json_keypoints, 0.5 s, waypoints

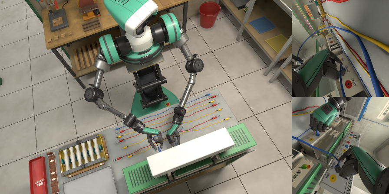R 662 -131 240, 91 -3 -41, 1 100 -7, 7, tips 15 31 124, 16 62 126, 7 44 71, -10 40 64, -21 39 59. L 643 -11 47, 92 3 -40, -1 100 6, 7, tips 14 -31 125, 16 -62 126, 6 -44 73, -10 -41 63, -22 -39 58. Base. Camera 927 -149 1370, -46 4 -88, 33 94 -12
{"right": {"points": [552.8, -127.2, 288.4, 662.3, -144.4, 240.4, 662.4, -117.9, 238.6], "thumb": [15.3, 31.4, 124.4], "index": [15.7, 62.2, 125.9], "middle": [6.8, 43.8, 70.5], "ring": [-9.7, 40.3, 63.8], "little": [-21.4, 39.3, 58.5]}, "left": {"points": [532.9, -14.9, 95.2, 642.8, 1.9, 48.0, 643.0, -24.7, 46.5], "thumb": [14.4, -31.3, 124.6], "index": [15.8, -62.5, 125.5], "middle": [5.9, -43.5, 73.1], "ring": [-9.8, -41.0, 63.0], "little": [-21.5, -39.3, 58.3]}, "base": [0.0, 0.0, 0.000]}

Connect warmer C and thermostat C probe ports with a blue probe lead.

{"right": {"points": [553.0, -127.2, 288.4, 662.4, -144.3, 240.4, 662.6, -117.9, 238.6], "thumb": [15.4, 31.5, 124.4], "index": [15.6, 62.0, 125.9], "middle": [6.1, 43.7, 74.3], "ring": [-9.7, 40.3, 65.1], "little": [-21.2, 39.4, 59.0]}, "left": {"points": [531.3, -15.1, 97.1, 641.2, 1.7, 49.8, 641.4, -25.0, 48.4], "thumb": [14.5, -31.2, 124.9], "index": [15.7, -63.0, 126.0], "middle": [6.0, -43.6, 74.4], "ring": [-9.7, -39.9, 65.6], "little": [-21.2, -39.3, 58.5]}}
